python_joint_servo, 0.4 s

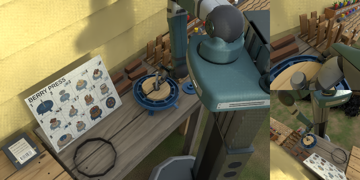R joints 78 92 113 -65 54, 174 -347 89, 53 -13 -84, -47 -87 -16, 33, tips 14 14 124, 14 79 125, 6 45 64. Torso joints 986. Base. Camera 401 710 1153, -6 -68 -73, -100 9 -1
arm.servo_j([1.353, 1.609, 1.974, -1.137, 0.950])
arm.gripper.move(0.033)
arm.move_thumb(0.014, 0.014, 0.124)
arm.move_index(0.014, 0.079, 0.125)
arm.move_middle(0.006, 0.045, 0.064)
torso.move(0.986)
base.move(0.000, 0.000, 0.000)

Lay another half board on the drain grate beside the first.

arm.servo_j([1.352, 1.625, 1.959, -1.137, 0.951])
arm.gripper.move(0.018)
arm.move_thumb(0.017, 0.044, 0.118)
arm.move_index(0.018, 0.050, 0.119)
